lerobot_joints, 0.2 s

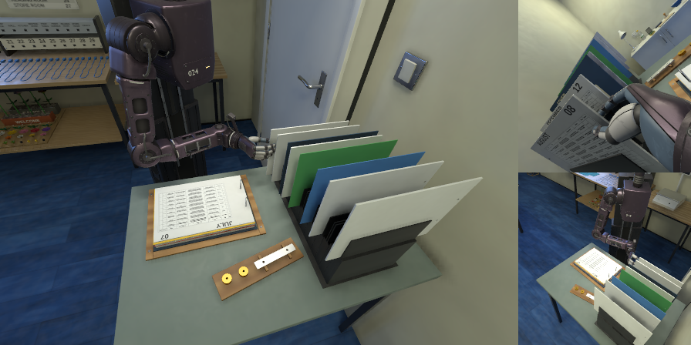R joints 1 18 -68 108 97 61 1, 375 63 158, 71 71 4, 71 -71 -1, 13, tips 12 27 104, 18 52 106, 4 53 106, -10 53 102, -24 55 92. Torso joints 737. Base. Camera 703 -518 660, -39 61 -70, 81 59 6
{"j1.pos": 0.7, "j2.pos": 18.2, "j3.pos": -67.6, "j4.pos": 108.2, "j5.pos": 96.6, "j6.pos": 60.8, "j7.pos": 0.8, "grip.pos": 16, "thumb_x.pos": 12.4, "thumb_y.pos": 26.6, "thumb_z.pos": 104.3, "index_x.pos": 17.8, "index_y.pos": 51.9, "index_z.pos": 105.5, "middle_x.pos": 3.7, "middle_y.pos": 52.6, "middle_z.pos": 105.8, "ring_x.pos": -10.4, "ring_y.pos": 53.0, "ring_z.pos": 102.4, "little_x.pos": -23.5, "little_y.pos": 54.7, "little_z.pos": 91.9, "t1.pos": 737.2, "forward.pos": 0.0, "left.pos": 0.0, "turn_left.pos": 0.0}

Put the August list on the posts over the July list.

{"j1.pos": 0.8, "j2.pos": 18.1, "j3.pos": -67.6, "j4.pos": 108.1, "j5.pos": 96.7, "j6.pos": 60.8, "j7.pos": 0.7, "grip.pos": 4, "thumb_x.pos": 12.4, "thumb_y.pos": 30.6, "thumb_z.pos": 104.3, "index_x.pos": 17.8, "index_y.pos": 45.9, "index_z.pos": 104.5, "middle_x.pos": 3.7, "middle_y.pos": 46.6, "middle_z.pos": 104.7, "ring_x.pos": -10.4, "ring_y.pos": 47.0, "ring_z.pos": 102.4, "little_x.pos": -23.5, "little_y.pos": 48.7, "little_z.pos": 91.9, "t1.pos": 737.2, "forward.pos": 0.0, "left.pos": 0.1, "turn_left.pos": 0.0}
